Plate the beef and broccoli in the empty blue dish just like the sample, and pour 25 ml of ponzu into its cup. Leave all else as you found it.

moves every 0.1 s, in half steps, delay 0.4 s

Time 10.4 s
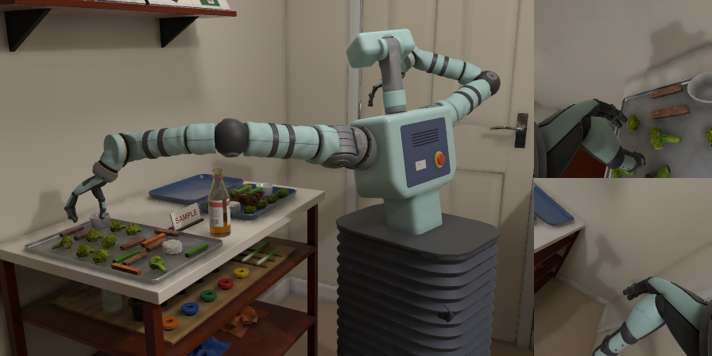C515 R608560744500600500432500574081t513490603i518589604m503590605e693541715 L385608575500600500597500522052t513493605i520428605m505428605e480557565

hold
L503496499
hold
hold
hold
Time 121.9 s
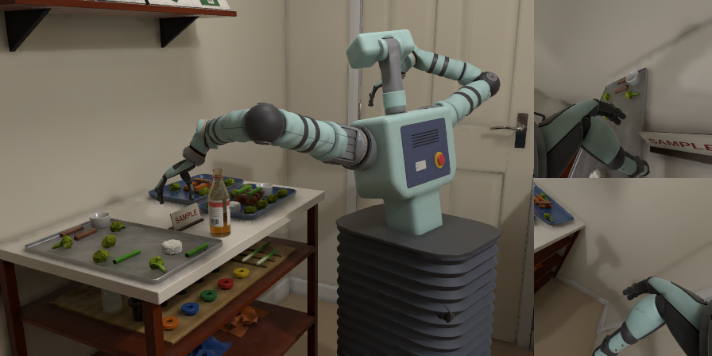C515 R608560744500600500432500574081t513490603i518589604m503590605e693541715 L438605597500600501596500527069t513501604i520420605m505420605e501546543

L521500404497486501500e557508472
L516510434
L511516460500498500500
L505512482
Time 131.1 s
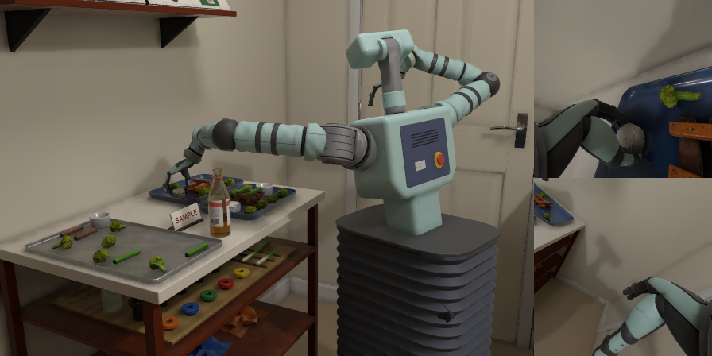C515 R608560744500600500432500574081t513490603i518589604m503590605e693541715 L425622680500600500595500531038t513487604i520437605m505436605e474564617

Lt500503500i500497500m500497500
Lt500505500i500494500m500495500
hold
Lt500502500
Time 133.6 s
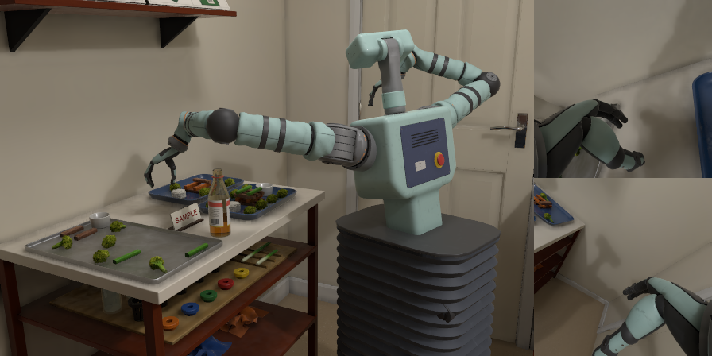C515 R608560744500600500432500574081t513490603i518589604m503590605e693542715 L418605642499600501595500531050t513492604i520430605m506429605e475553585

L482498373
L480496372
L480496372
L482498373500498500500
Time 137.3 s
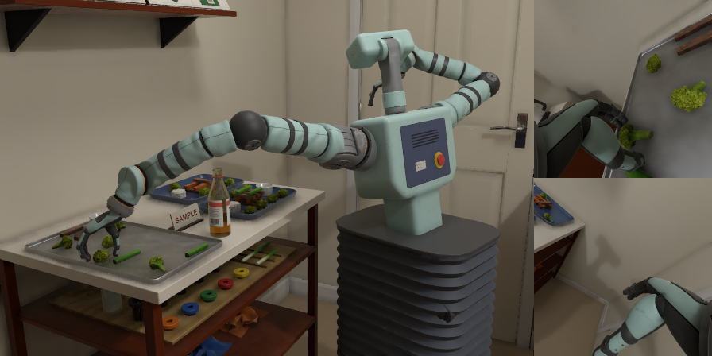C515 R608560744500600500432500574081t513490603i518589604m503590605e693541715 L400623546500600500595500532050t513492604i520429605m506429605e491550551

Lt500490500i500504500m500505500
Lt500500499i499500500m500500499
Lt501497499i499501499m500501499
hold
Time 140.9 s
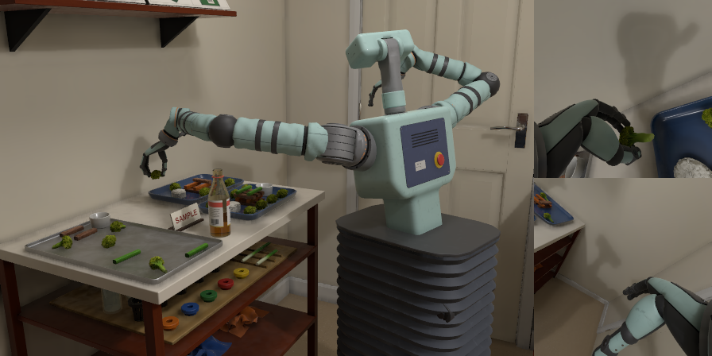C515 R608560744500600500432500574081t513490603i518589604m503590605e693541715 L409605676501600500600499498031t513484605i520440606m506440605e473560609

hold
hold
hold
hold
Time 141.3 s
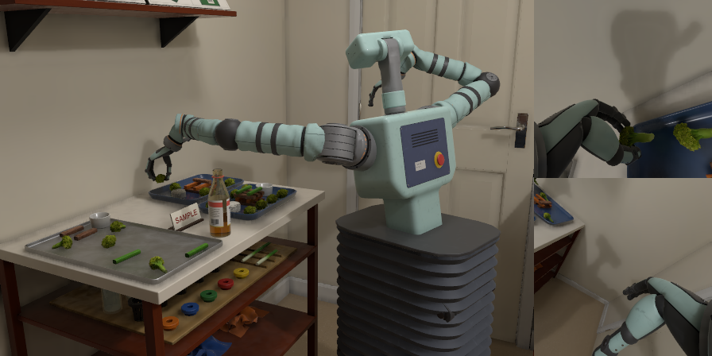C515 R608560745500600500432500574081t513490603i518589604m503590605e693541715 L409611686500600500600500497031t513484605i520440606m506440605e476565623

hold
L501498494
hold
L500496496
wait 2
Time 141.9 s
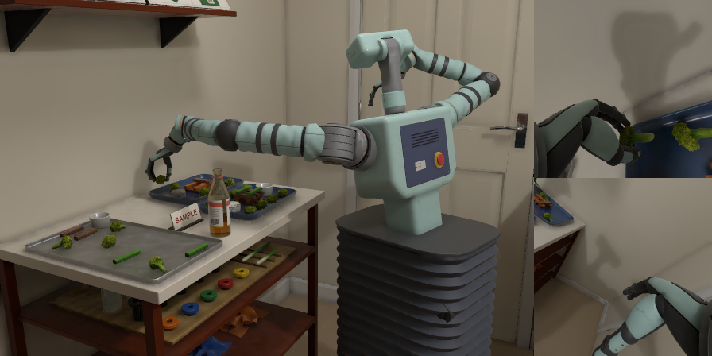C515 R608560744500600500432500574081t513490603i518589604m503590605e693541715 L409612686500600500600500497031t513484605i520440606m506440605e476565623

hold
hold
hold
L504506497e502500505
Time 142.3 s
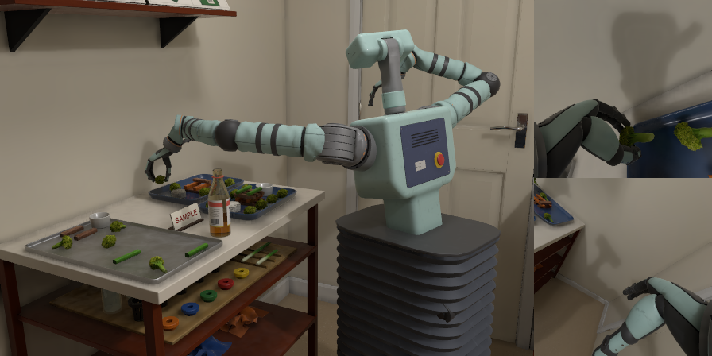C515 R608560744500600500432500574081t513490603i518589604m503590605e693541715 L409612685500600500600500497031t513484605i520440606m506440605e476565622

L504516497e502504505
L502524497
L501530498
L501530498
L502524497
L504516497
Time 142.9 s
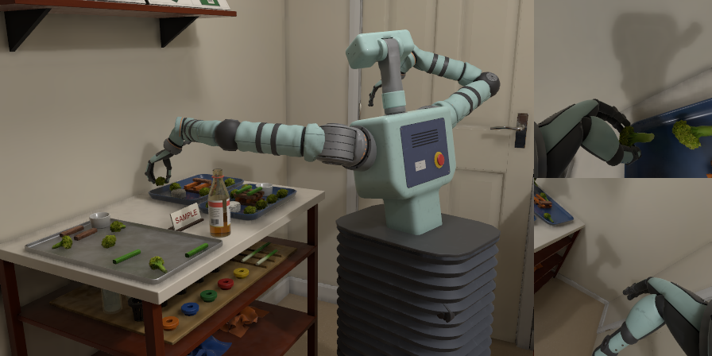C515 R608560744500600500432500574081t513490603i518589604m503590605e693542715 L409614685500600500600500497031t513484605i520440606m506440605e476565622

L504510497t501496499i500502499m500501499
Lt500499500i500501500m500501500
Lt500501500i500499500m500499500
Lt500502500i500499500m500499500
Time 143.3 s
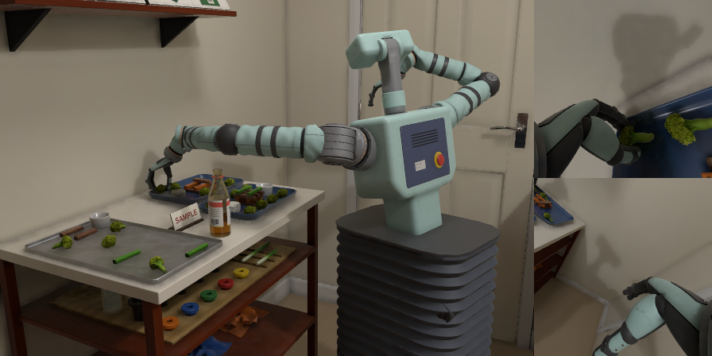C515 R608560744500600500432500574081t513490603i518589604m503590605e693542715 L409621685500600500600500497031t513484605i520440606m506440605e476569623

Lt500502500i500498500m500498500
Lt500503500i500497500m500497500
Lt500501500i500496500m500497500
Lt500499500i500498500
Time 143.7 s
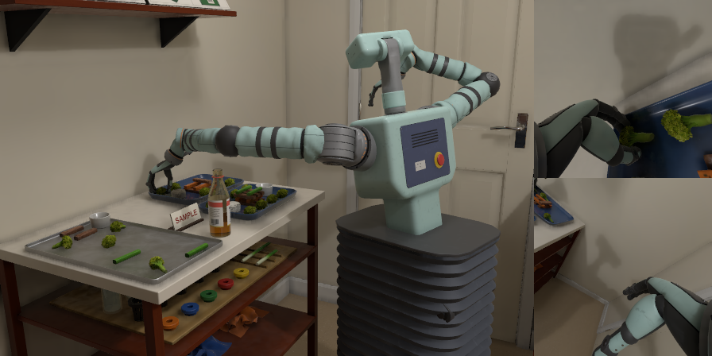C515 R608560744500600500432500574081t513490603i518589604m503590605e693542715 L409622685500600500600500497033t513485605i520439606m506440605e476569623

Lt500500499i500498500m500497500
Lt500501500m500498500
L504498497t500501500
hold
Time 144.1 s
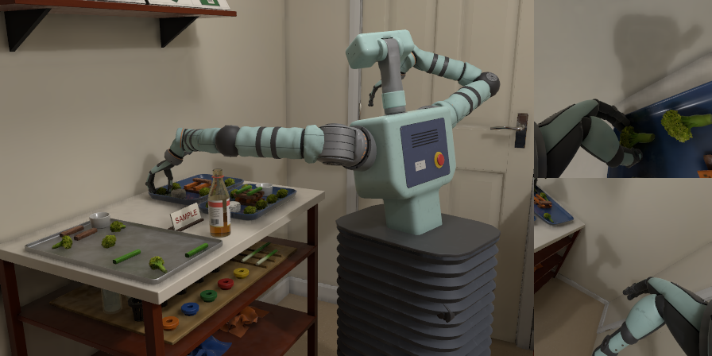C515 R608560744500600500432500574081t513490603i518589604m503590605e693542715 L409622685500600500600500497038t512487605i520436606m506437605e476569623

hold
hold
L502470497
L502444492500502500500
L508428465500504500500
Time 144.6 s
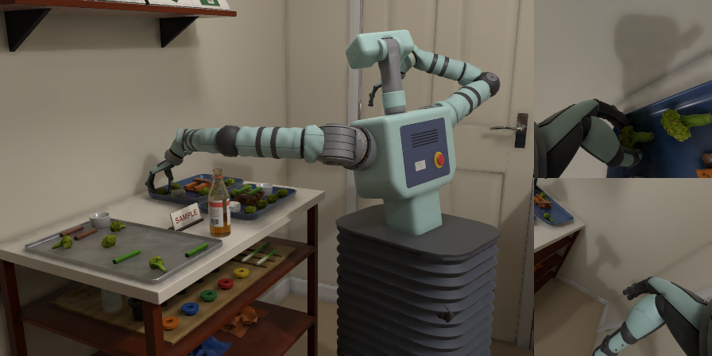C515 R608560744500600500432500574081t513490603i518589604m503590605e693542715 L409622685500600500600500497040t512487604i520434606m506434605e476569623

L514422434501508498500t500502500i500498500m500497500
L516442401501518498500t500506500i500494500m500494500e486456382
L520470378498528499500
L521488368498532499500
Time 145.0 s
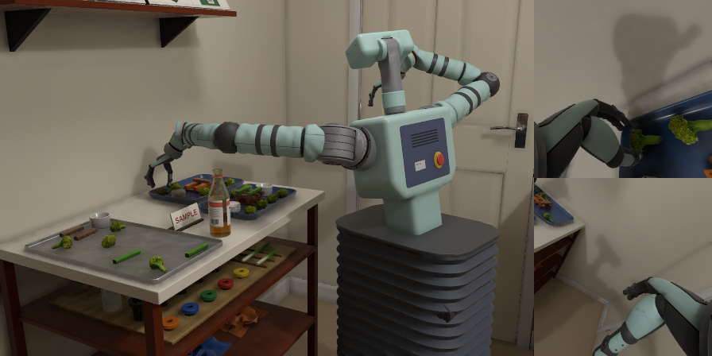C515 R608560745500600500432500574081t513490603i518589604m503590605e693542715 L410615684500600500600500496040t512487604i520434606m506434605e475567621

L521496368501534498500
L522498370501536498500
L522498370499538497500
L522498370499538497500
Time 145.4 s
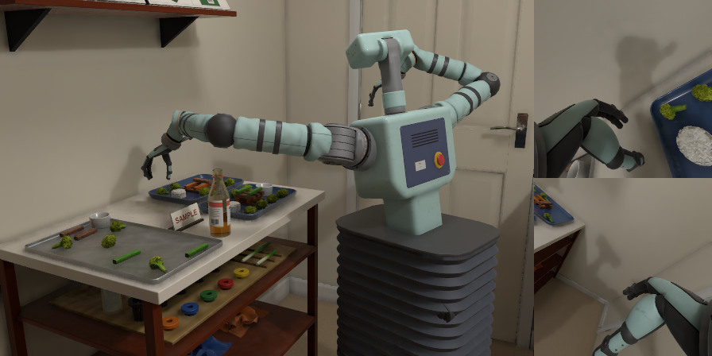C515 R608560744500600500432500574081t513490603i518589604m503590605e693542715 L413605662499600500598501480050t512492605i520429606m506429605e473557595

L523498369499536497500
L523498369501536498500
L520498369500536500500
L520496369500536500500
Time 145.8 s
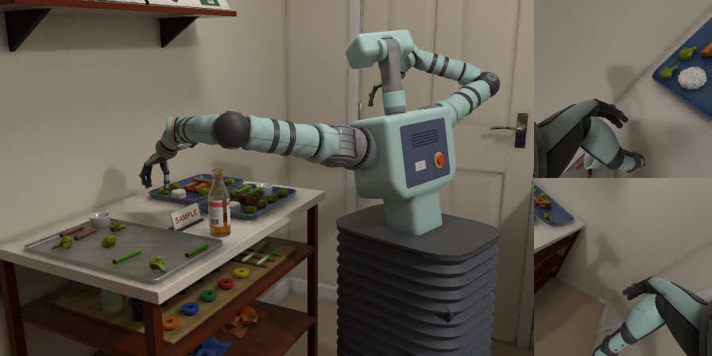C515 R608560744500600500432500574081t513490603i518589604m503590605e693542715 L417605633500600500589501454052t512493604i520428606m506429605e481553566

L520496369498536499500e546492459
L520498369498536499500e538506464
L520498369500536500500e531516469
L521496368500536500500e521534471
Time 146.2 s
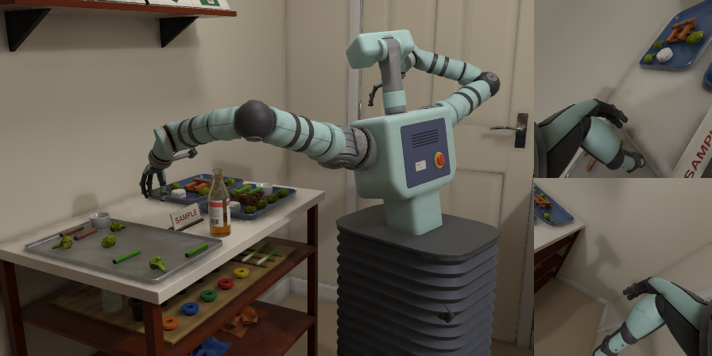C515 R608560744500600500432500574081t513490603i518589604m503590605e693542715 L422605605500600500573500431052t512493604i520428606m506429605e495545549

L520496369500536500500e513554473
L520498369498536499500e501568482
L522498370498532499500e489566496
L521500381498524499500e481552510
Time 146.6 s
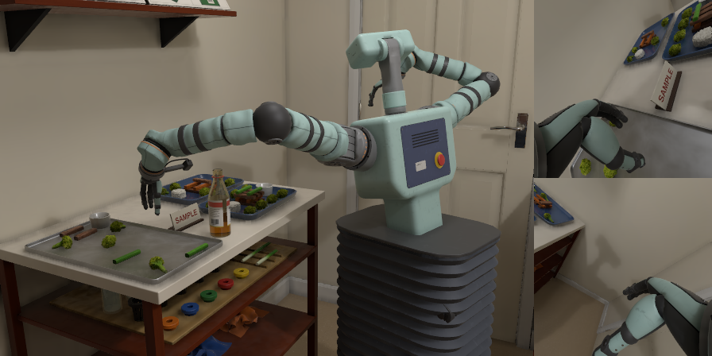C515 R608560744500600500432500574081t513490603i518589604m503590605e693542716 L426605576499600500551501414052t512493604i520428606m506429605e505545540

L518502398498516499500e472540521
L515508428497508498500e472528521
L512514454497504498500e480518519
L506508476
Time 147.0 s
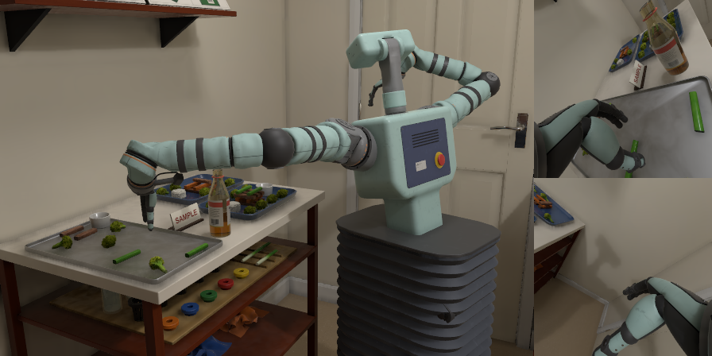C515 R608560744500600500432500574081t513490603i518589604m503590605e693541716 L430605548499600502528502404052t512493604i520428606m506429605e506558536

hold
hold
L503496499
hold
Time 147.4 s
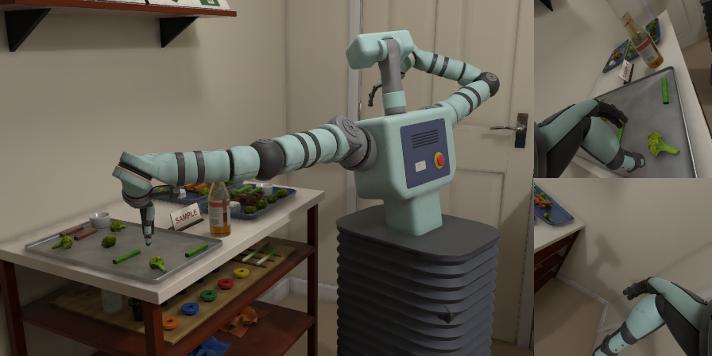C515 R608560744500600500432500574081t513490603i518589604m503590605e693542716 L433608534500600501522501402052t512493604i520428606m506429605e500565540

hold
L503496502
hold
hold
hold
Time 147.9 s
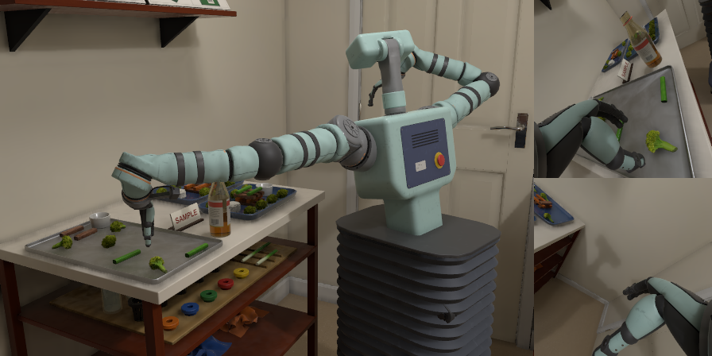C515 R608560744500600500432500574081t513490603i518589604m503590605e693542716 L433608534500600500522500402052t512493604i520428606m506429605e499565541

L502498501
hold
hold
hold
L512512500
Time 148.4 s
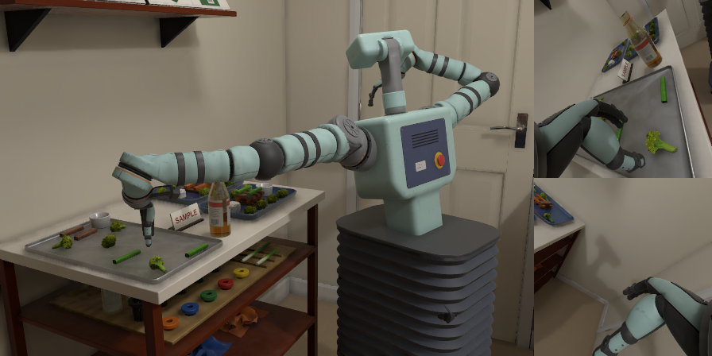C515 R608560744500600500432500574081t513490603i518589604m503590605e693542716 L433608534500600500522500402052t512493604i520428606m506429605e500565540

L518532501e530532480
L518548501500498500500e527544485
Re500496500 L515556502e519540490
L509546500
L504530500
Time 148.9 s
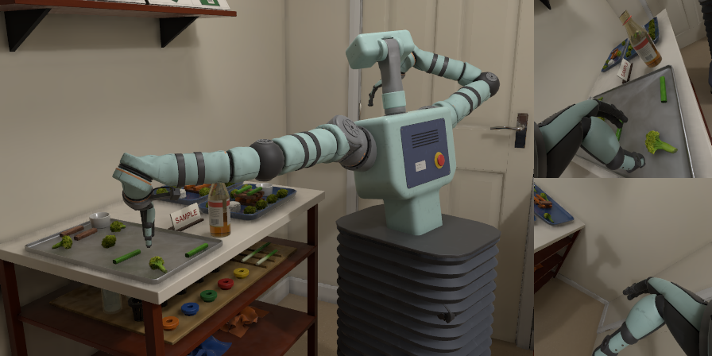C515 R608560744500600500432500574081t513490603i518589604m503590605e693542716 L433610534501600500522500402052t512493604i520428606m506429605e501566539

L503514499
L502500501
hold
Lt500496500i500502500m500503500
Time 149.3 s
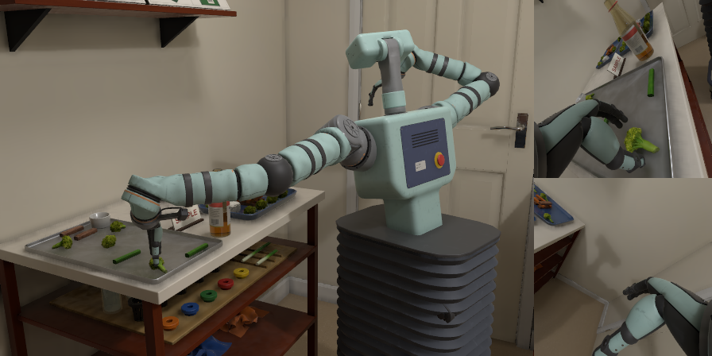C515 R608560744500600500432500574081t513490603i518589604m503590605e693541716 L436621534501600500523500403052t512493604i520428606m506429605e505574537

L504496497t500491500i500507500m500509500
Lt500487500i500511500m500512500
Lt500488500i500511500m500513500
Lt500490500i500512500m500506500
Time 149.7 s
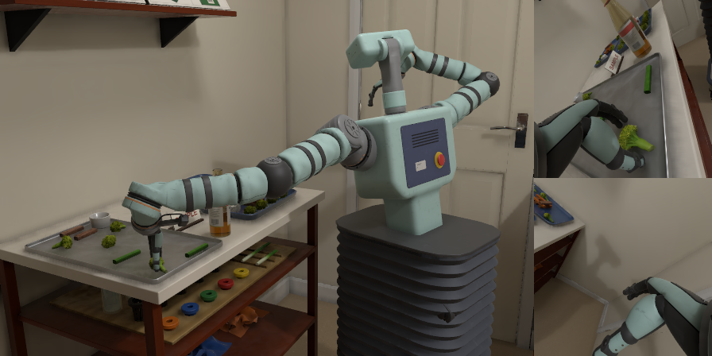C515 R608560744500600500432500574081t513490603i518589604m503590605e693541716 L436623535501600500523500403052t512493604i520428606m506429605e505576538

Lt500498499i499501499m500501499
Lt501497499
hold
Lt501494499i500503500m500503499
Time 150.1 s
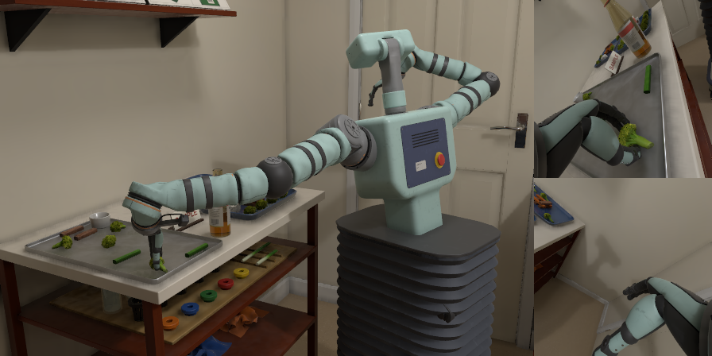C515 R608560744500600500432500574081t513490603i518589604m503590605e693541716 L436623534501600500523500403034t512484605i521437606m506438606e505576538

Lt500495499
hold
L502492501
L502470501
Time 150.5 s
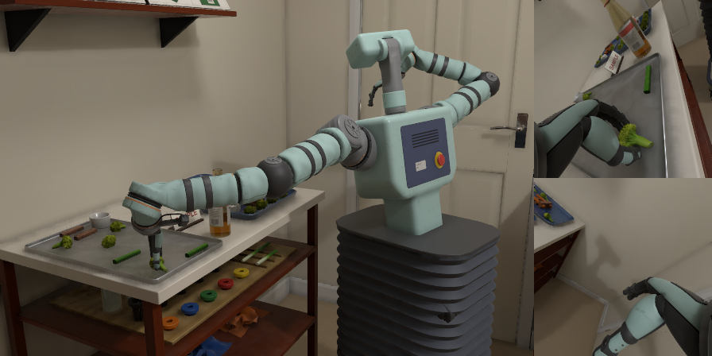C515 R608560744500600500432500574081t513490603i518589604m503590605e693541716 L436623534501600500523500403034t513484605i520437605m506438605e505576538

L502446505499498502500
L498424529501494503500
L490414559502488501500
L483436591501478498500
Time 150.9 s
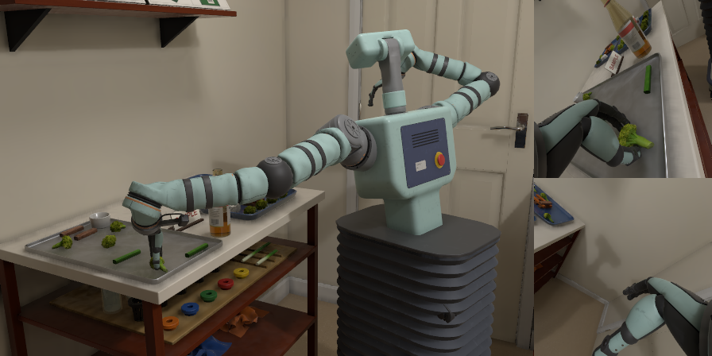C515 R608560744500600500432500574081t513490603i518589604m503590605e693541716 L436623534501600500523500403033t513484604i520438606m506439605e505575538

L479464616500468500500
L480482626502460501500e517500491
L483492628502456501500e504498497
L490496629502454501500e497476501
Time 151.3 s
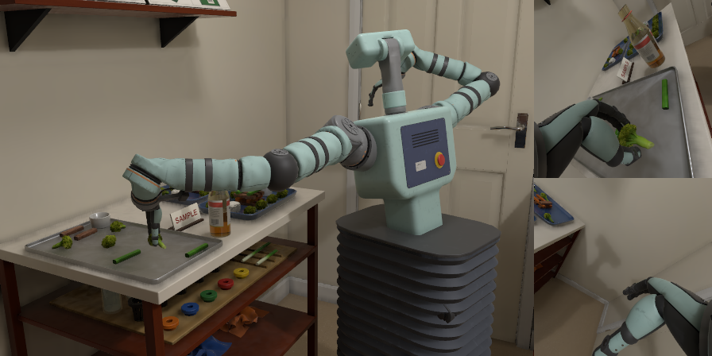C515 R608560744500600500432500574081t513490603i518589604m503590605e693541716 L435608541500600500528500404033t513484604i520438606m506439605e508570534

L497496629503454502500e486452508
L507498630503456502500e477446517
L516498631502456501500e467454527
L522496629502456501500e453458540
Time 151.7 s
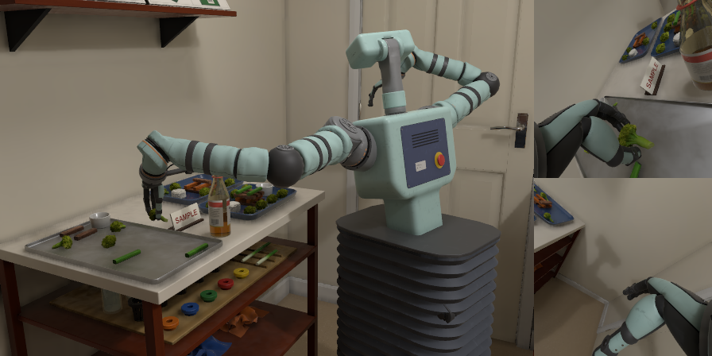C515 R608560744500600500432500574081t513490603i518589604m503590605e693542716 L430604568501600499554499416033t513484604i520438606m506439605e511568533

L527498627502456501500e444460551
L530496627502454501500e434460569
L533496626502454501500
L533496626502454501500
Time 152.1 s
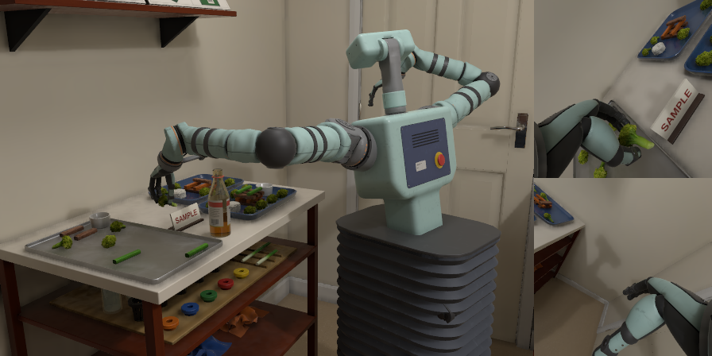C515 R608560744500600500432500574081t513490603i518589604m503590605e693542716 L431604597501600499580499440033t513484604i520438606m506439605e506557537

L533496626504454500500
L534496624504454500500e445458643
L535496622502456501500e461458659
L535494625502456501500
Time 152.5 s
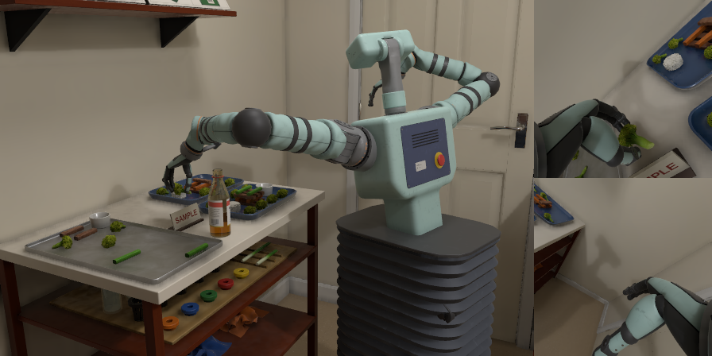C515 R608560744500600500432500574081t513490603i518589604m503590605e693542716 L437604626500600499595500470033t513484604i520438606m506439605e491548552

L535496625502456501500
L535496625500458500500
L537498622500462500500e536492662
L534504611502472501500e545502642
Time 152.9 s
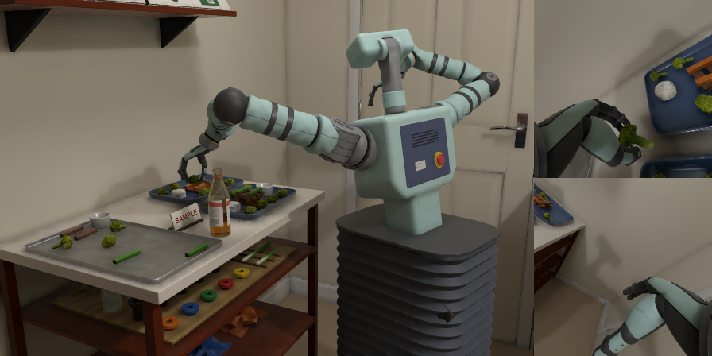C515 R608560744500600500432500574081t513490603i518589604m503590605e693541715 L444604654500600500600500504033t513484604i520438606m506439605e479539583

L530512594502484501500e540522614
L519524561502494501500
L508532527
L502518505
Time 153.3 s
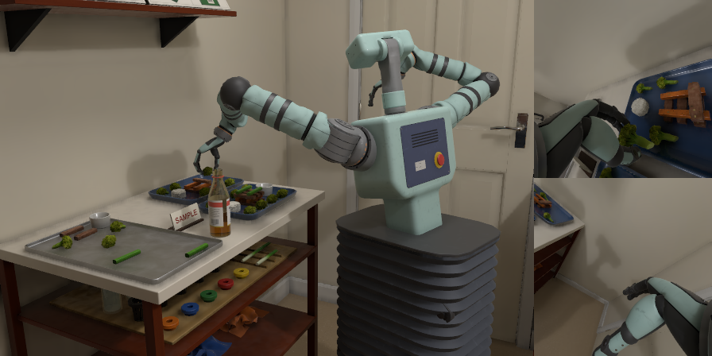C515 R608560745500600500432500574081t513490603i518589604m503590605e693542715 L452604682500600499593500536033t513484604i520438606m506439605e483535620

L499504497
hold
hold
hold
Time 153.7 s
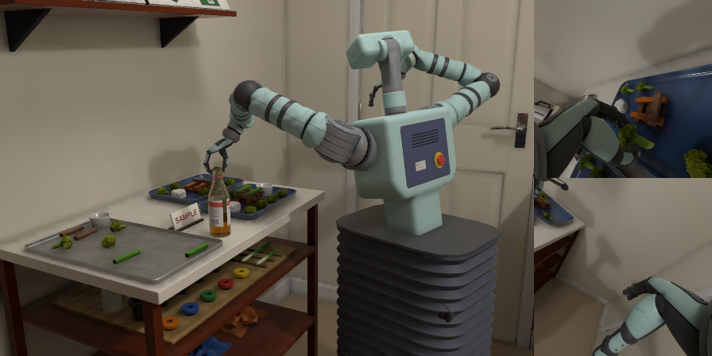C515 R608560745500600500432500574081t513490603i518589604m503590605e693542715 L457609697500600500590500543033t513484604i520438606m506439605e489540637

hold
hold
L498498495
L498498495500498500500
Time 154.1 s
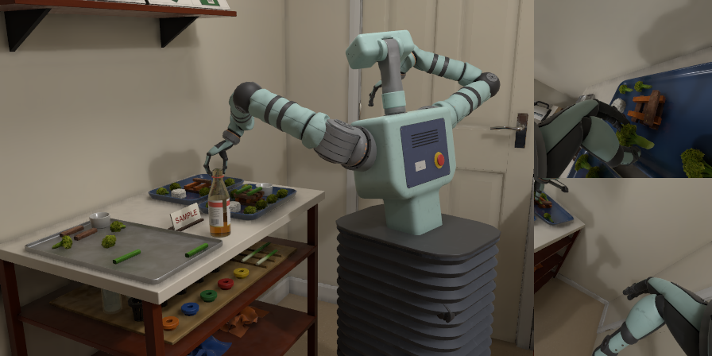C515 R608560744500600500432500574081t513490603i518589604m503590605e693542715 L456610697500600500590500543033t513484604i520438606m506439605e489540637

hold
hold
hold
hold
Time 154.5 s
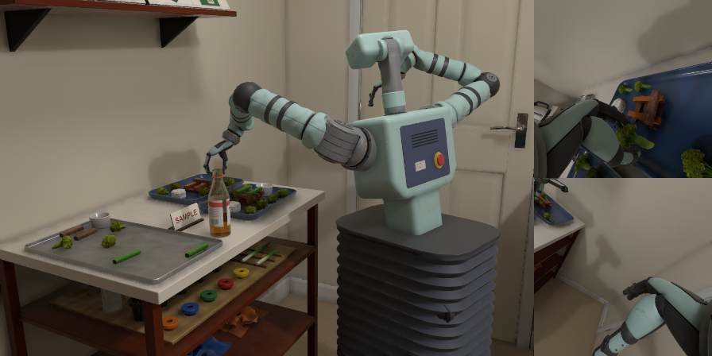C515 R608560744500600500432500574081t513490603i518589604m503590605e693542715 L456610697500600500590500543033t513484604i520438606m506439605e489540637

hold
L500506496
L500518496
L501530498
L501538498
L501536498
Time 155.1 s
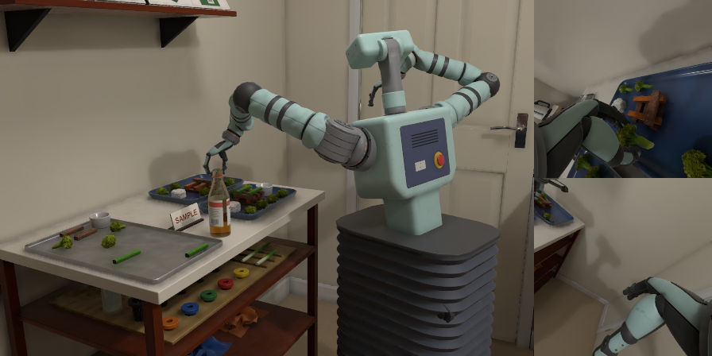C515 R608560744500600500432500574081t513490603i518589604m503590605e693542715 L456610697500600500590500544033t513484604i520438606m506439605e489540637

L499530497
L499520497
L500514496t500497500
Lt500499500i500501500m500501500
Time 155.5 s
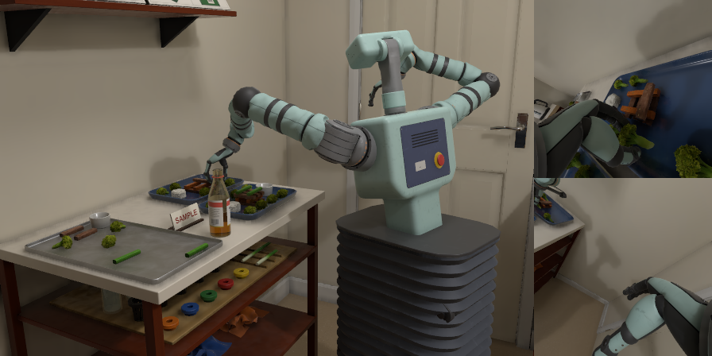C515 R608560745500600500432500574081t513490603i518589604m503590605e693542715 L456618697500600500590500544033t513484604i520438606m506439605e488544638

Lt500501500i500499500m500499500
Lt500501500i500498500m500498500
Lt500502500i500498500m500498500
L501498498t500502500i500497500m500497500
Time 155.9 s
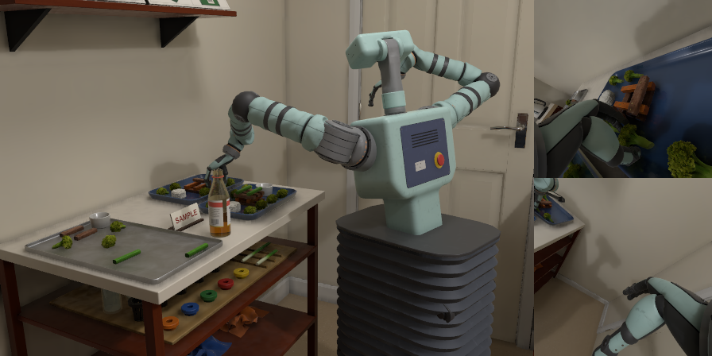C515 R608560744500600500432500574081t513490603i518589604m503590605e693542715 L456623697500600500590500544033t513485604i520438606m506439605e488547639

Lt500503500i500496500m500496500
Lt500502500
hold
hold
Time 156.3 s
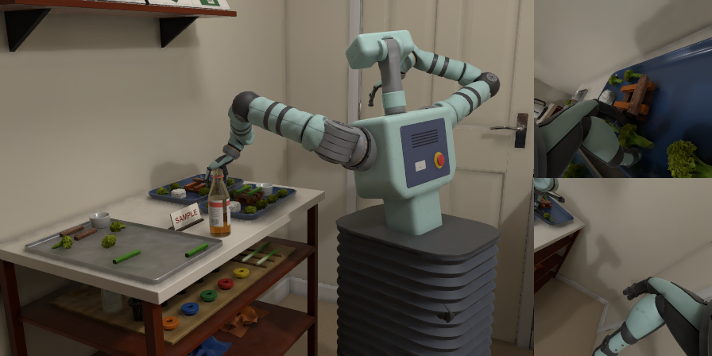C515 R608560745500600500432500574081t513490603i518589604m503590605e693542715 L456623697500600500590500544037t512486604i520436606m506437605e488547639

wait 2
L500478496
L500456496
L500440496
L501434498
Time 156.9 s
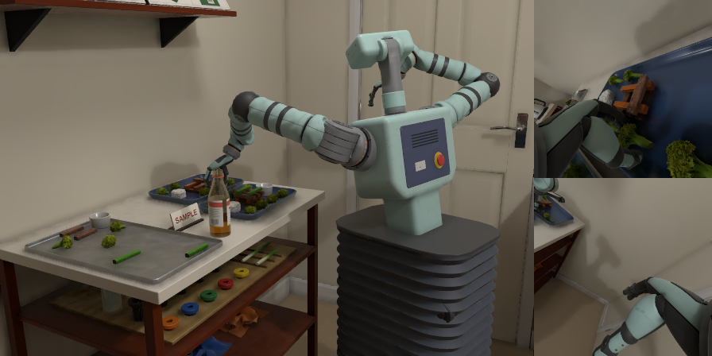C515 R608560744500600500432500574081t513490603i518589604m503590605e693542715 L456623697500600500590500544043t512488604i520433606m506433605e488547640

L501444498
L499460497
L499478497
hold
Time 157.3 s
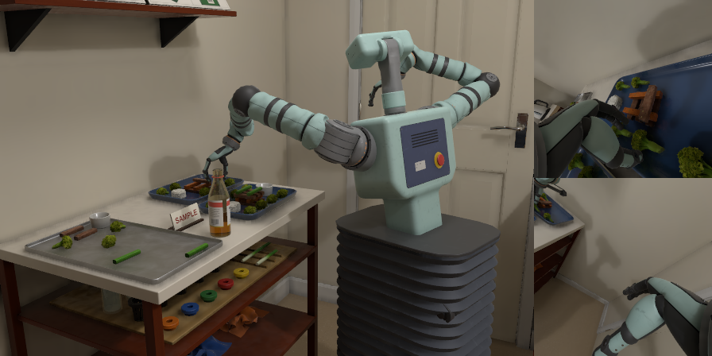C515 R608560744500600500432500574081t513490603i518589604m503590605e693542715 L456613697500600500590500544043t512488604i520433606m506433605e488543638

hold
B500501499
B498505491
B494512477
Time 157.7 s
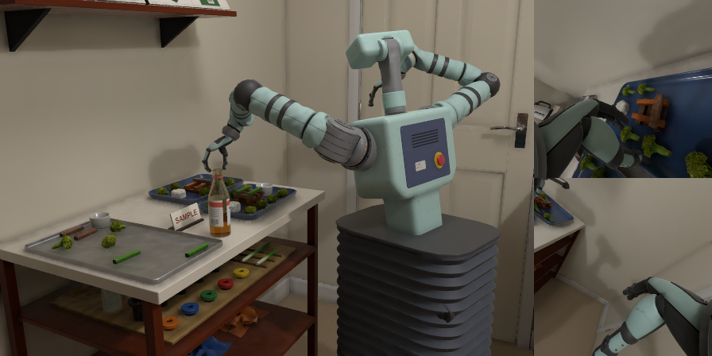C515 R608560745500600500432500574081t513490603i518589604m503590605e693542715 L456606697500600500590500544043t512488604i520433606m506433605e489538636

B491521461
L500494488503500499500 B489528447
B487533439
B486536435
B486535435
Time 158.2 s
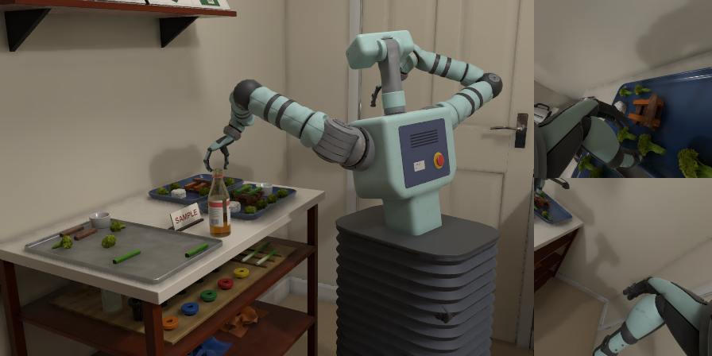C515 R611561743500600499435501576081t513490603i518589604m503590605e695542710 L458606700500600500591500541043t512488604i520433606m506433605e488538638

L499500502 B487532439
B489527449
B492521462
B495512478
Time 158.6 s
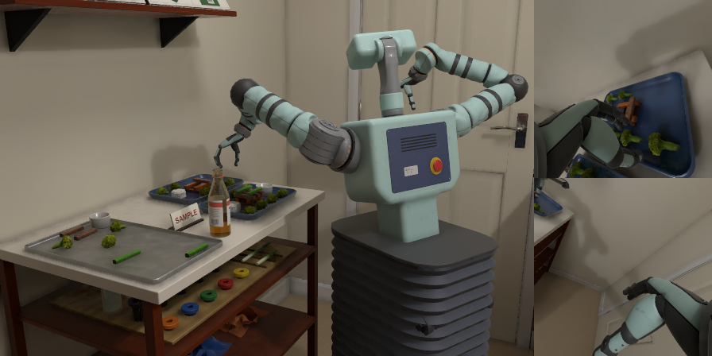C515 R626560725500600500450500586081t513490603i518589604m503590605e702542679 L467606711500600501597500523043t512488604i520433606m506433605e486538645

hold
hold
hold
hold
